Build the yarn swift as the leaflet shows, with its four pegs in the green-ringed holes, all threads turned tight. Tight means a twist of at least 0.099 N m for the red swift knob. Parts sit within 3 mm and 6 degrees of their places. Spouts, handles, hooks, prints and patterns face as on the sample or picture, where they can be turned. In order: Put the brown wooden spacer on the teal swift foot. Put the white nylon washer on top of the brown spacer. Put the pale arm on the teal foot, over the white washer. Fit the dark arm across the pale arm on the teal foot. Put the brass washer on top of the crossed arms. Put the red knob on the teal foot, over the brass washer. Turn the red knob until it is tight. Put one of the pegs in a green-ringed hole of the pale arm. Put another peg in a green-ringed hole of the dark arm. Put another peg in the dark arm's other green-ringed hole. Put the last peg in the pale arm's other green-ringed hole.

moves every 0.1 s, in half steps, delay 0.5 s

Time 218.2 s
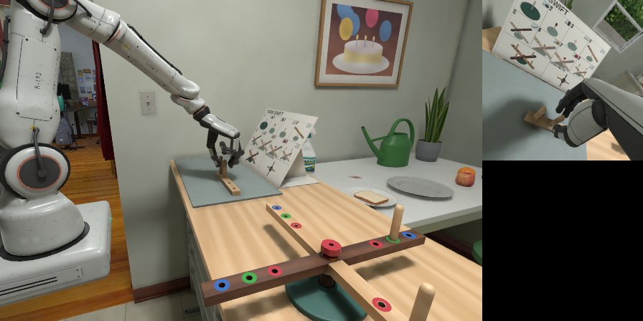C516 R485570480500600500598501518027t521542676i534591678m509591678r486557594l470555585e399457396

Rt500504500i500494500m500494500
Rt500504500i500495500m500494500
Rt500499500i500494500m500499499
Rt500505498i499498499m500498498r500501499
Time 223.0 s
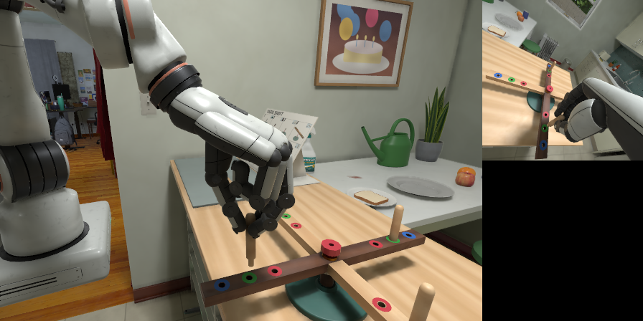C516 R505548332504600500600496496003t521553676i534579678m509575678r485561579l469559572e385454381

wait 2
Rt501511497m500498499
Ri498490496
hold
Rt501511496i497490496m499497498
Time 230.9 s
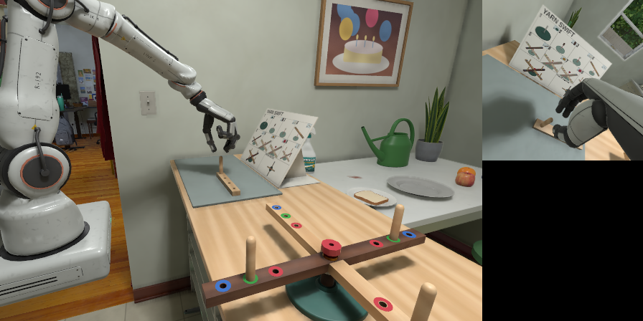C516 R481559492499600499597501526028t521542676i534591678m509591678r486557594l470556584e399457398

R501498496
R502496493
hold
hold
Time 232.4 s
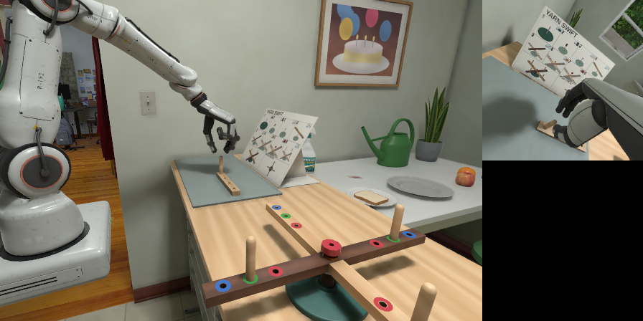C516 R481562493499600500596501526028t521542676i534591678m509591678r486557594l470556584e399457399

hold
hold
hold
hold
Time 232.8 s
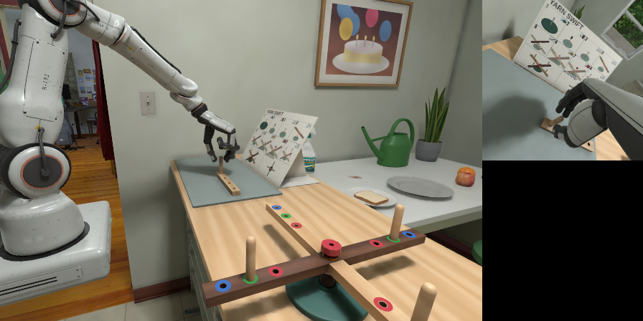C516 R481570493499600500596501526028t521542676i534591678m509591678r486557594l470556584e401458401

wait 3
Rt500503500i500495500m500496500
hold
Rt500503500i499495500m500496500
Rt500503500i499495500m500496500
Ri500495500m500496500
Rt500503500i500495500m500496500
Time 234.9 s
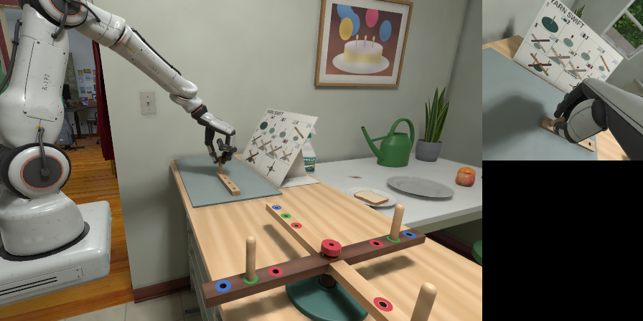C516 R481571493499600500596501526006t521550677i534576678m509578678r486557593l470556584e401458401

R528454433502498499500t501511497i499493498m500494497r499501496l500501497
R536464414r499501496l500501497
R541470402499498498500t501513496m500493497r499501496l500501497
R543474397499498498500t501515495i498493497r500501497l500501497
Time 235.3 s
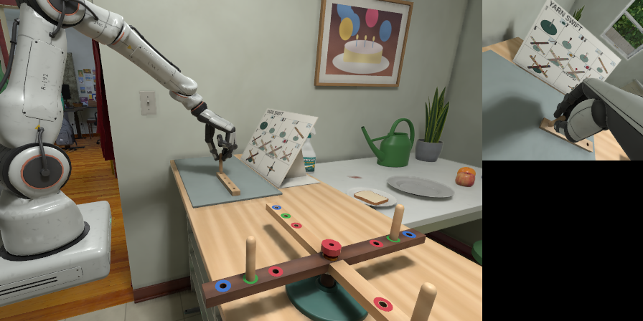C516 R481565492499600500596501526004t521552676i534576678m508578678r486557587l470557579e400457399

R541476397499498498500r500502498
R543478397499498498500r500502498l500501498
R544480399
R544484399497498499500t501514496m500492496r499502499
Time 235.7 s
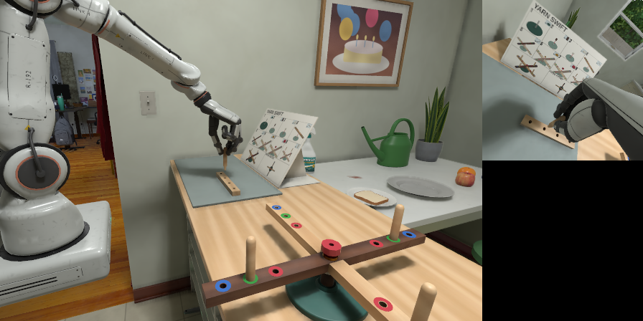C516 R489557475500600501596500528003t521551676i534575678m509577678r486558582l470558575e394455388

R543484397
R543488397499498498500
R542490395499498498500
R541492397497498499500
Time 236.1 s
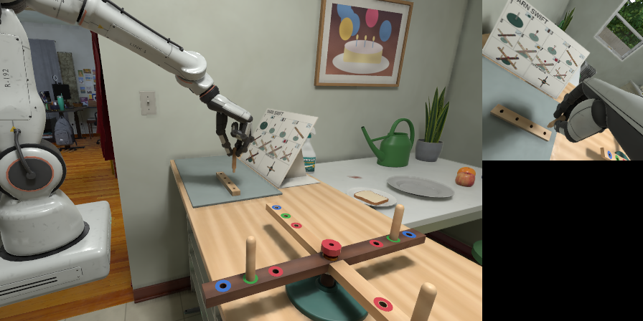C516 R498552452501600501596499529003t521552676i534575678m509578678r486560580l469559572e388454380

R544492399497498499500
R544494394499496498500
R543496397
R543496397497498497500
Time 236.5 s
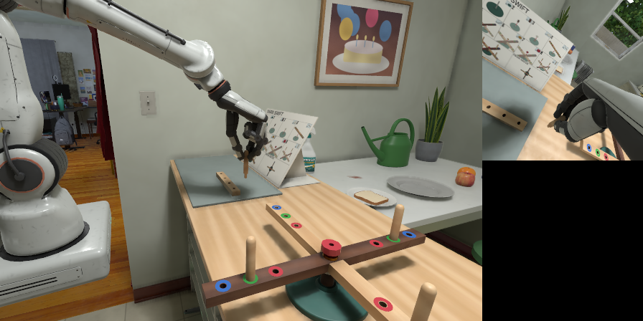C516 R507550430501600502595498531003t521552676i534575678m509577678r485561580l469559572e384454379

R541498397497498497500
R542498399
R534498414499498498500
R525500437
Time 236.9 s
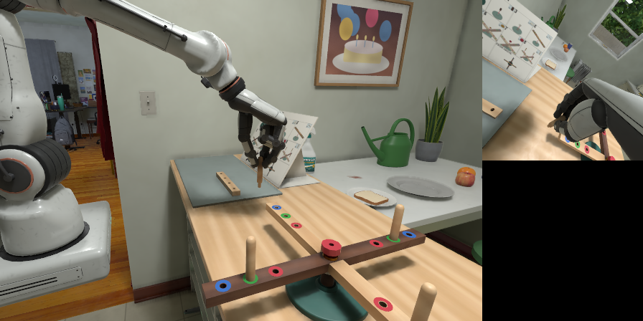C516 R517548407502600503594497533003t521552676i534575678m509577678r485561580l469559572e388454380

R513498464
R504498486497500499500
hold
hold
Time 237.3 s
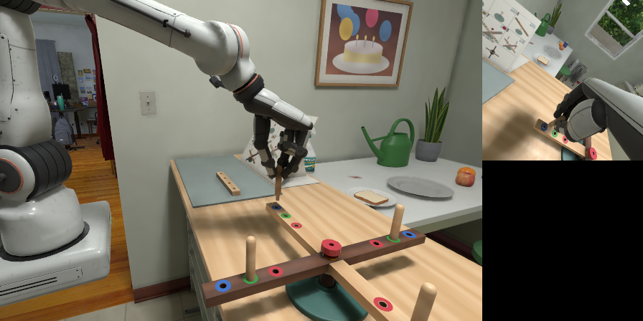C516 R526548386503600503594496535003t521552676i534575678m509577678r485561580l469559572e396455379

hold
hold
hold
hold
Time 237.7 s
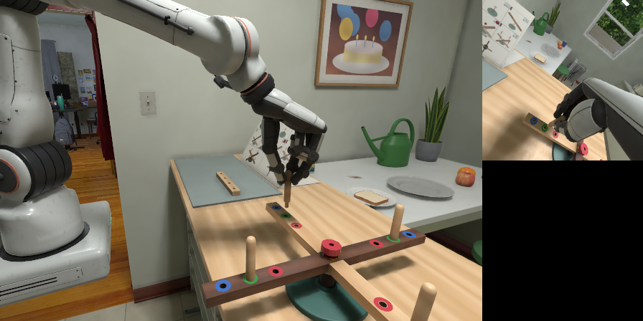C516 R527548381504600502594496535003t521552676i534575678m509577678r485561580l469559572e398455378

R497500503
hold
hold
hold
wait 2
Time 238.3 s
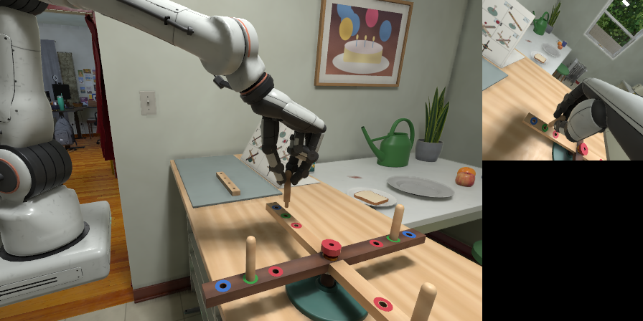C516 R527548382504600502594496535003t521552676i534575678m509577678r485561580l469559572e398455378

hold
R501512502499500503500
R503524503497500503500
R503526503497500503500
R500520500
R498516501497500499500
R497518503495500498500
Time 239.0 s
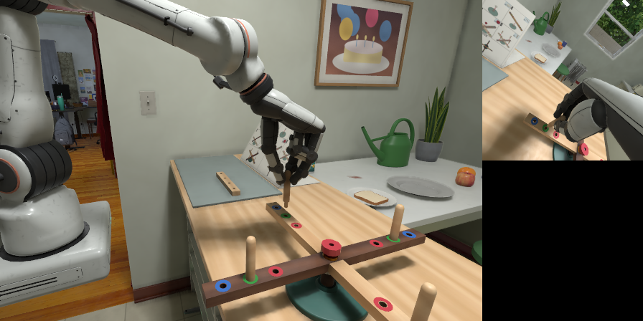C516 R527549382503600501594497535003t521552676i534575678m509577678r485561580l469559572e398455378

R496520506493500498500
R496518506492500496500
R497510503t502514495i498494498m499491495
hold
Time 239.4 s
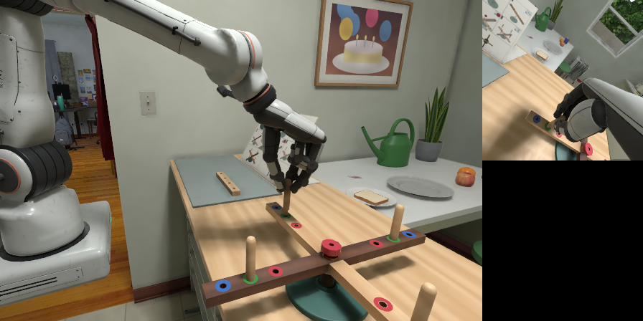C516 R528554382502600499594499535003t521552676i534575678m509577678r485561580l469559572e401455378

hold
hold
R498510501498500501500
R497520503496500499500
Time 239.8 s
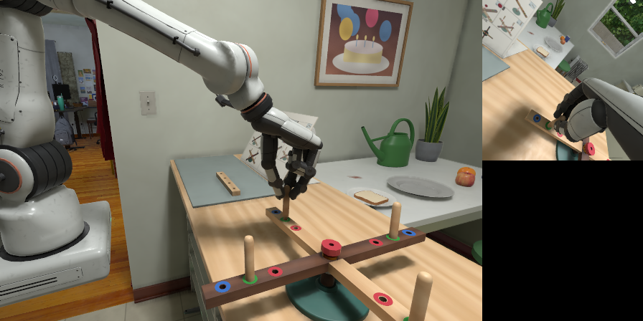C516 R527558383503600495594499535003t521552676i534575678m509577678r485561580l469559572e400455379

R497524503
R499520503497500499500
R498514501497500499500
Rm499493497
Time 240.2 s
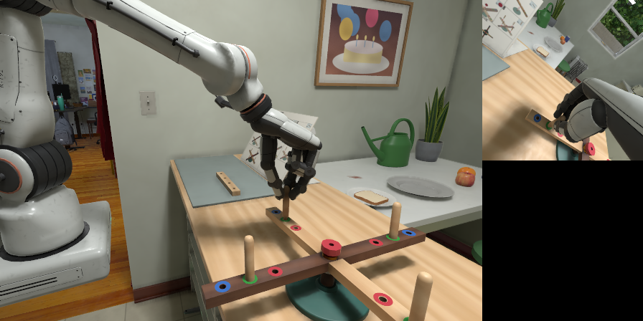C516 R527558383503600494594499535003t522552676i534575678m509577677r485561580l469559572e401455379

hold
hold
R499502496505500502500
R501492491510500505500
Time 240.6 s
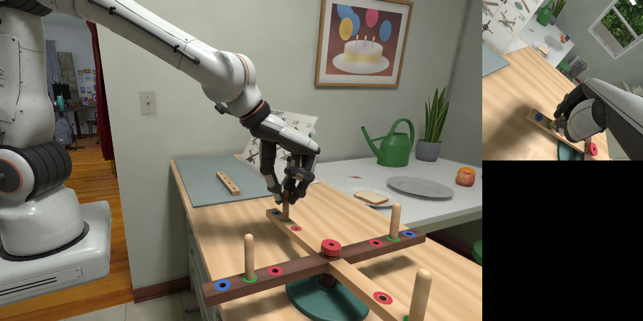C516 R527561384505600492594498535003t522552676i534575678m509576677r485561580l469559572e401455379

R502484489510500505500
R501480491510500503500t500510497i499495498m500495497
R501484496t500503499i499498499m500498499
R499494498503500501500t500499500i500501500m500501500
Rt500499500i500501500m500501500
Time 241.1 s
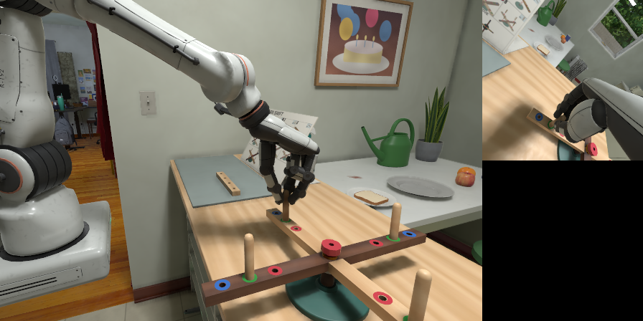C516 R527561383504600494594498535002t522552676i534575678m508577677r485561580l469559572e401456378

Rt500498500i500502500m500502500
Rt500498500i500502500m500502500
Rt500494500i500507500m500507500r500499502l500499502
R500498500500502500500t500489500i501517499m500515500r500500505
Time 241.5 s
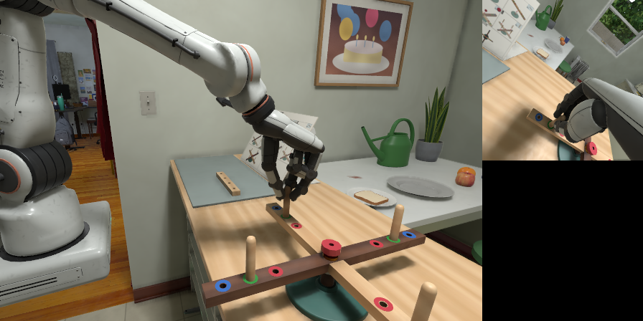C516 R528558382502600500594498535004t522552676i534576678m508577677r485561580l469559572e402456378

R500496500t500484501i499518500m500518501r500498505l501497507
R498478501t499484501i499518500m500516501r501495506l501498505
R498458501500498500500t499490500r500497506l502497505
R498444501t500497500i500505500m501504500r500498505l501498504
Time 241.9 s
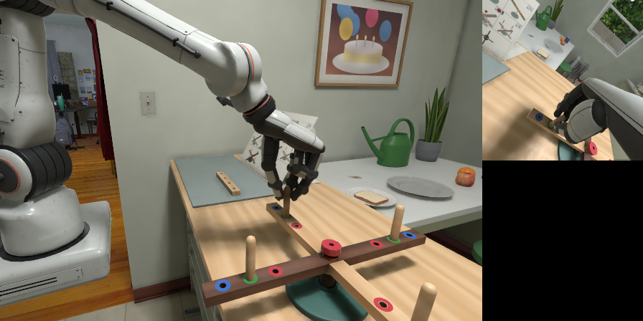C516 R527558382501600500594499535009t522549676i534578678m508580677r485561580l469559572e402456378

R496440506l501499504
R488430525r500500503
R478424548r500500503l501501502
R469428565r500501502l500501502
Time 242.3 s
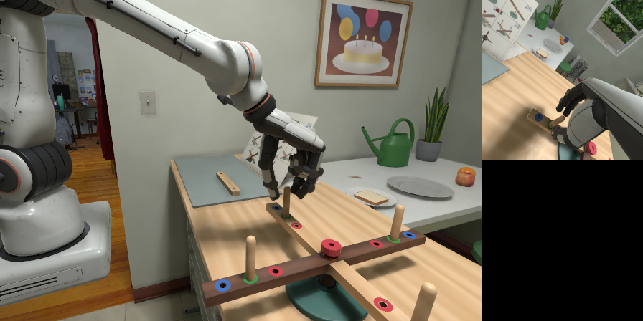C516 R528555382501600500594499534047t521532677i534600678m508600678r486557587l469556578e401455378

R464438575r500501502
R463456582l500500501
R463472584
R469486570
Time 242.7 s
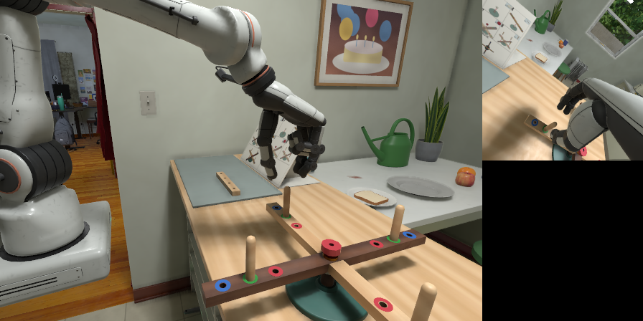C516 R526541386502600500594498535050t521531677i534602678m509602678r486556592l470555583e394455379

R477494550
R489498525
hold
hold
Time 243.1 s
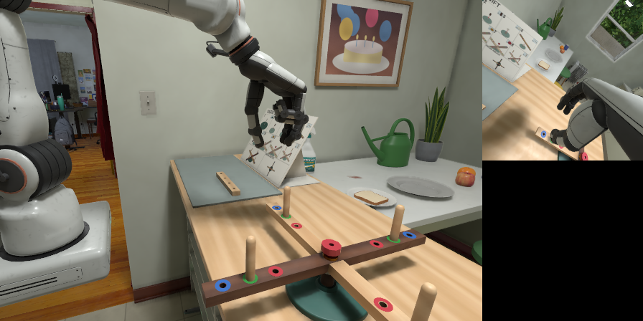C516 R519529403502600500594498535050t522531677i534602678m509602678r486557594l469555585e385454380

hold
hold
hold
hold
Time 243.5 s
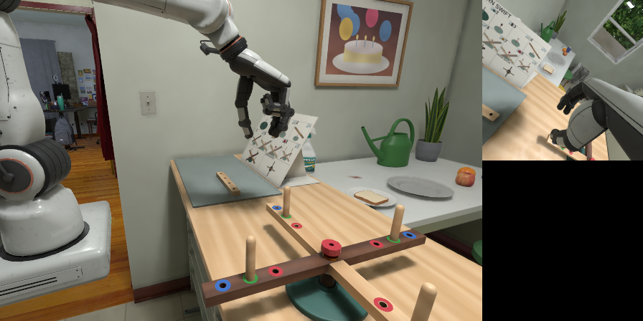C516 R515528412502600499594499535050t522531677i534602678m509602678r486557594l470555585e383454379

hold
R499500498
hold
hold
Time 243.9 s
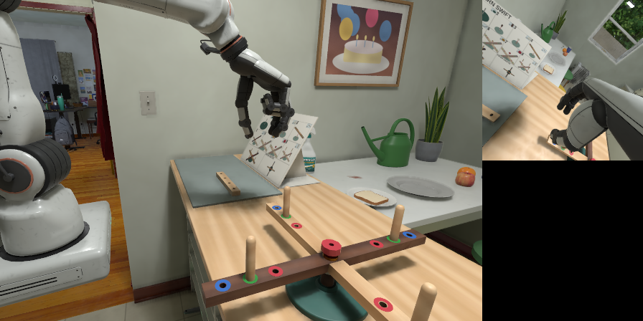C516 R515528412501600500594499535050t522531677i534602678m509602678r486557594l470555585e383454379

R499498498
hold
hold
hold
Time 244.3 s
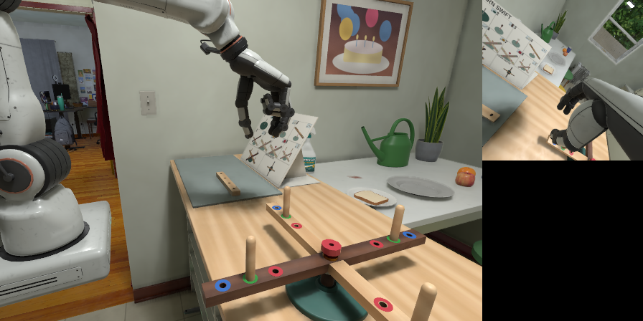C516 R515528412501600500594499535050t522531677i534602678m509602678r486557594l470555585e383454379

hold
hold
hold
hold
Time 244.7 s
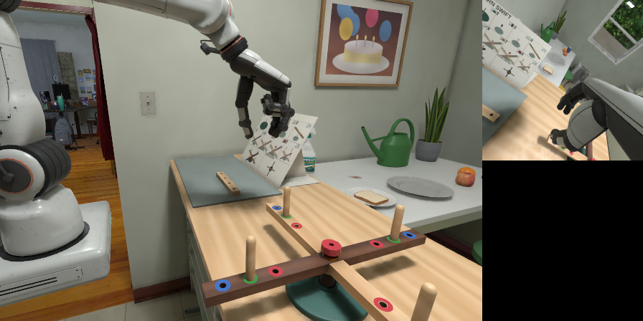C516 R515528412501600500594499535050t522531677i534602678m509602678r486557594l470555585e383454379

done
